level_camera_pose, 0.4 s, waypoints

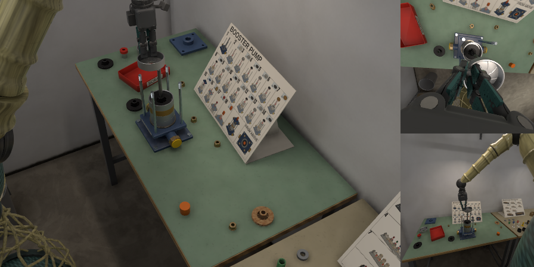R -160 789 1133, 3 99 -13, 32 -13 -94, 11. Base. Camera 1112, 0 71 70, 100 0 0
R460697533503599487532487406011 B500500500

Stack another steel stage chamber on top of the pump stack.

R465704535503599487532487406000
